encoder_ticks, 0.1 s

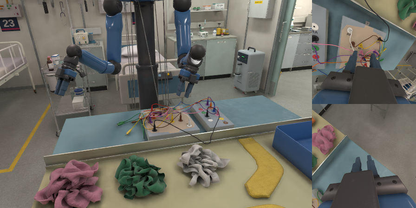R joints 42 3 122 0 -88 0, 432 -530 254, 45 -40 -80, -66 -75 0, 21. L joints -7 16 103 21 -109 24, 525 83 212, 8 -35 -93, 13 -92 36, 40. Torso joints 837. Base. Camera 1483 -238 630, -89 17 -42, 20 98 -3
2523,2085,3435,2047,1044,2046,21,1966,2226,3219,2287,802,2326,40,837,0,0,2048

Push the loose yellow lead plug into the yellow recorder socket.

2523,2085,3435,2048,1044,2046,21,1931,2223,3236,2256,793,2459,40,837,0,0,2048
